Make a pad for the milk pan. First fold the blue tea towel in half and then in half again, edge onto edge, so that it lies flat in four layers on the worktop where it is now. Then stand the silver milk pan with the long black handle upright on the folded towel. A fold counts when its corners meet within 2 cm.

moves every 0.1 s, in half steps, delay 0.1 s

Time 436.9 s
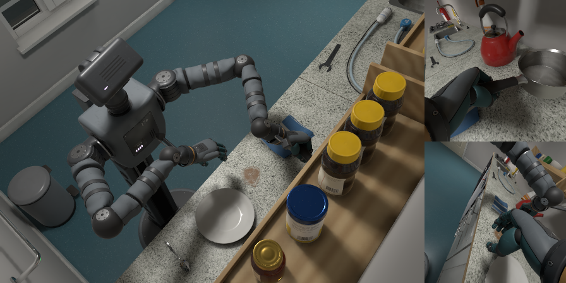C555 R458772418513599510579483560036t515521624i521572625m504572625r488573621l472575609e395721343 L536779417523591466414503449000t515453621i520446625m504457622r487453622l473452608e489732484

L484490576499520496500
L486492578499520496500
L488492578500520493500
L491492579499520496500
L496492578498522497500
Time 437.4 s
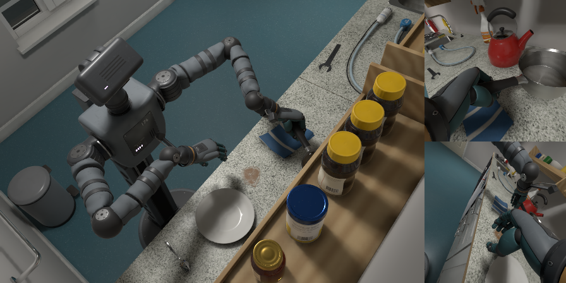C555 R458772418513599510579483560036t515521624i521572625m504572625r488573621l472575609e395721343 L533778438520591463406507467000t515453622i521446625m504457622r487453622l473452608e479733510

L498494578498526497500
L501496579499528498500
L504496579497528500500
L506496578497528500500e447510532
L506496578497528500500i498524488e456512525
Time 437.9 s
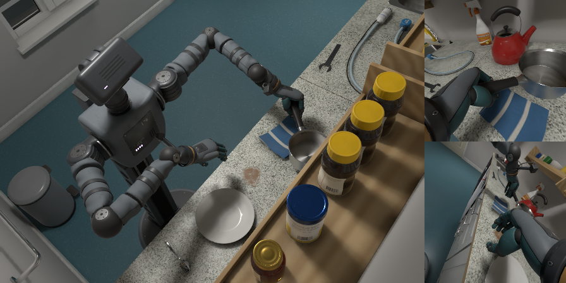C555 R458772418513599510579483560036t515521624i521572625m504572625r488573621l472575609e395721343 L534778461510591460401507492000t515453622i521446625m504457622r487453622l473452608e461735528

L506496578496528498500t505477488e464510519
L506500575498526497500
L502502570499526498500
L498506561497524500500
L494510549496520498500
